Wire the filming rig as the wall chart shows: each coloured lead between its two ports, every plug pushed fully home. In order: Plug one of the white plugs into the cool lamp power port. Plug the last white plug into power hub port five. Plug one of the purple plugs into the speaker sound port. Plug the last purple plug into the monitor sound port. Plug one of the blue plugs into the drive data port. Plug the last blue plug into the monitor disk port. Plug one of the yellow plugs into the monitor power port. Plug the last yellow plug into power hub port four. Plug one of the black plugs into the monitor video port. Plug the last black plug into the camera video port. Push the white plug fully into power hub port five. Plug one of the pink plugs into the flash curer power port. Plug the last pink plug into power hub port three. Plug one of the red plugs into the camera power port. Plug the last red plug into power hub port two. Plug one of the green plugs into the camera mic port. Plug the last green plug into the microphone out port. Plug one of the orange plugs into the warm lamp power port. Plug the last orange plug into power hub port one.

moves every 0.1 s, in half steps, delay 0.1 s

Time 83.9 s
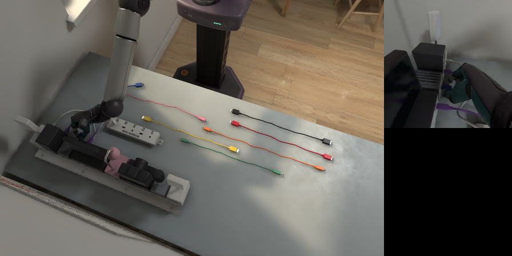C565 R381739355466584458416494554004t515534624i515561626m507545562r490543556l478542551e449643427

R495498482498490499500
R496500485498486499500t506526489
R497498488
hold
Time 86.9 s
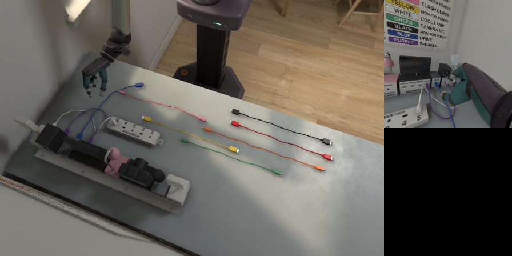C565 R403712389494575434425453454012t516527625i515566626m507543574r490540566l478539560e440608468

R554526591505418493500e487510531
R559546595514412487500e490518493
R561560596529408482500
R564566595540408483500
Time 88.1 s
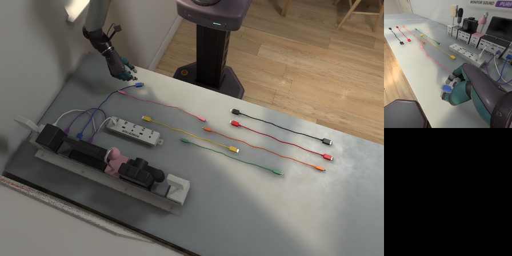C565 R429738427554583509517500401012t516527625i515566626m507543574r490540566l478539560e436620458

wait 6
R503500499
hold
hold
R502498501
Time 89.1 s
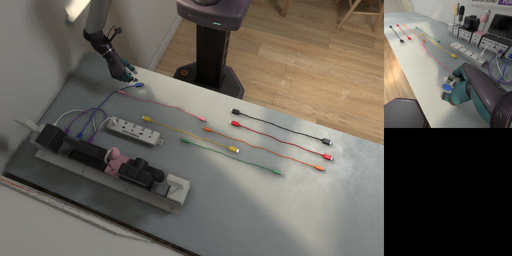C565 R430740426554584510518500402012t516527625i515566626m507543574r490540566l478539560e436622457

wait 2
R503506497t500497500i500503500
R504514491
R507528483499500502500i500502500
R508536477e491526492
R508538482e488530493
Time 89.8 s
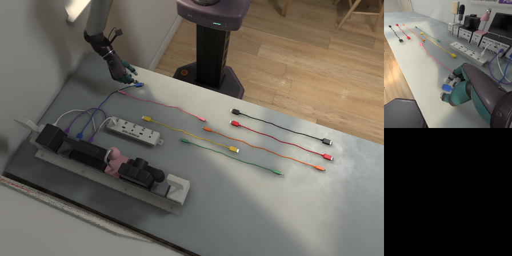C565 R430742425554584510518500402016t515525625i515569626m507544574r490540566l478539560e435623456

R506534487e489526495
R504524495
R503516497
R502508501
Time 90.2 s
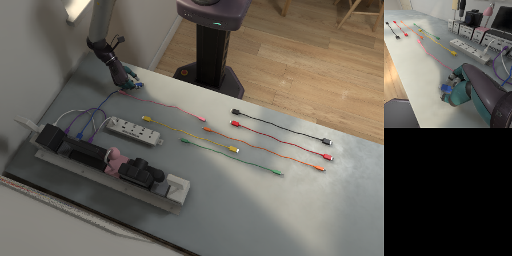C565 R431748422554584510518500402017t515525625i515569626m507544574r490540566l478539560e433628455

hold
hold
Rt499500500
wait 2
Rt499506500i500494500
hold
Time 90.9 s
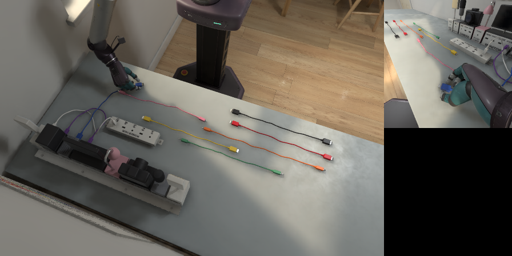C565 R431749422553584510518500402016t516525625i515569626m507544574r490540566l478539560e433629455

Rt499507500i500494500
Rt499506500i501494500
Rt499506500i501494500
Rt499507499i501494500
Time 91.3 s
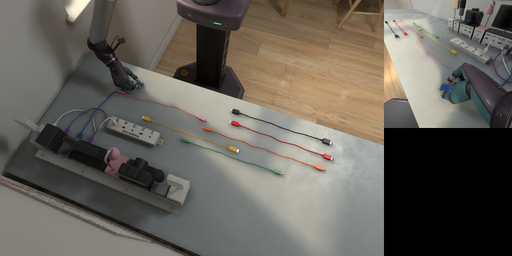C565 R431749422553584510518500402007t516530625i516562626m507544574r490540566l478539560e433629455

Rt499512496i501490496m500500499r500500499l501500499
Rt501522491i503480491m500500497r500500497l501500497
Rt502530487i505472486
Rt501526489i504476489m500500497r500500497l501500497
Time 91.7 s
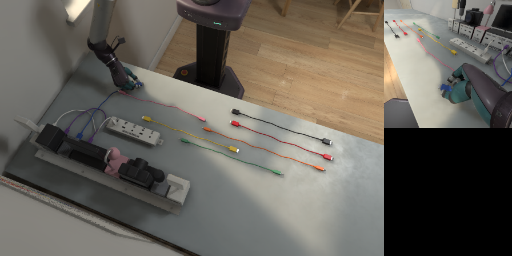C565 R431749422553584510518500402004t517533625i516560625m507544572r490540564l479539558e433629455

Rt500517494i503484494m500500497r500500497l501501497
Rt500513496i501487496m500500497
Rm500500497r500500497l500500498
Rm500500497r500501497l500500498
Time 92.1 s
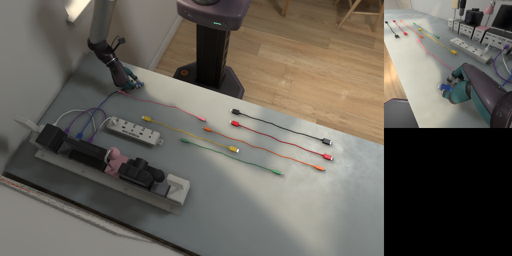C565 R431749422553584510518500402004t516533624i517561626m507544569r490540561l479540555e433629455

Ri501486495m500500497l500500498
hold
Rt501513496m500500497r500501498l500501498
Rt502516495i503484494
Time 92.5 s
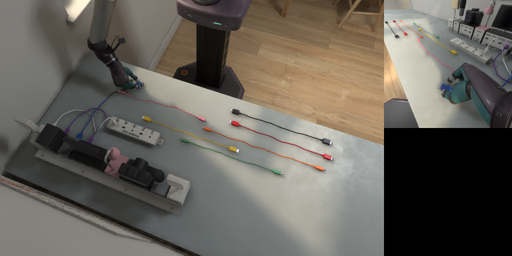C565 R431749422553584509518500402004t516533624i515560626m507544565r490541558l479540553e433629455

R502498501t501513496i502487495m500501498
R502488501r499501499l500501499
R502474501
R501456498497506501500r499501499
R498444495493518501500
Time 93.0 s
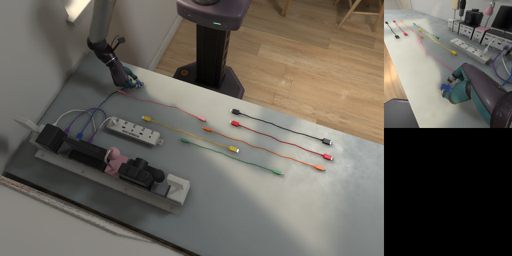C565 R431747422553584509518500402005t516533624i516560625m507545563r490542556l478541551e434628455

R494444489486540503500
R490452483480560502500e500450570
R487458475474576504500
R486460468472582505500r500501500
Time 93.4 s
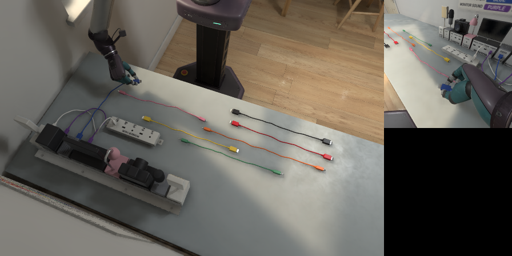C565 R430739420553585494499493400005t516533624i516560625m507545563r490542556l478541551e435619461

R482454455475586507500t501516495i503484494
R481450448482586507500t502520493i504480492
R480446441489584506500t502523492i504477491e518460538
R479444438493578506500t503525490i504475489e528458510
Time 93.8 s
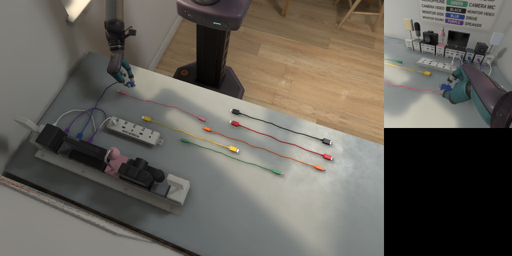C565 R426731411538583458453478414005t516533624i516560625m507545563r490543556l478541551e436612474

R478442434497576503500t503528488i504472487e543454471
R476442429500574500500
R474444424503574497500
R471458416505572493500
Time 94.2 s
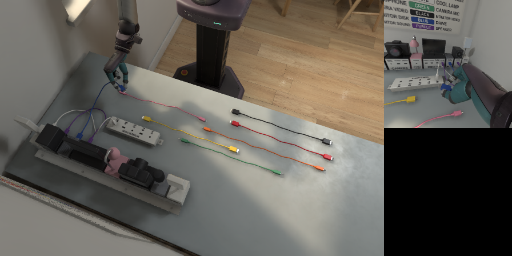C565 R421722399514582444421476444004t517534624i516560625m507545563r490543556l478541551e442605472

R469474410504570491500
R469492406503568488500
R468506403504564486500
R470516404503562484500
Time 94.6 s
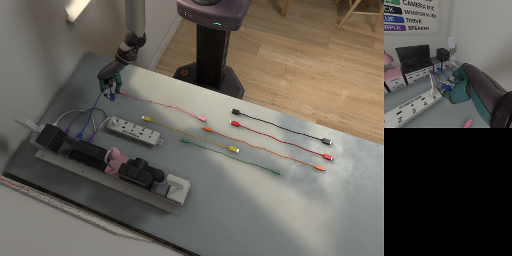C565 R414717385496583444404482480004t517534624i516560625m507545563r490543556l478541551e456600453

R468522403501558483500e572544385
R469524401498556484500e542558407
R469528401496552483500e503570432
R471540411496544485500e479580447
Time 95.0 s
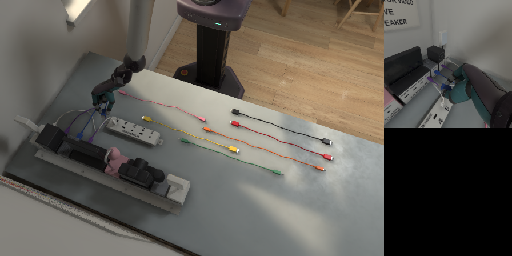C565 R408721369485584448401492514004t517534624i516560625m507545563r490543556l478541551e467606434

R475552426497534486500
R481560444
R485560459
R488554473
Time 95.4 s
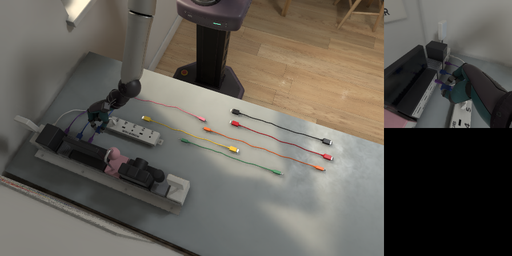C565 R403729356482585451406500535004t517534624i516560625m507545563r490543556l478541551e463619426

R492544479t501519493i504479492m500500499
R495532487t500512497i502486496l500501500
R498522490t500513496
R498514495
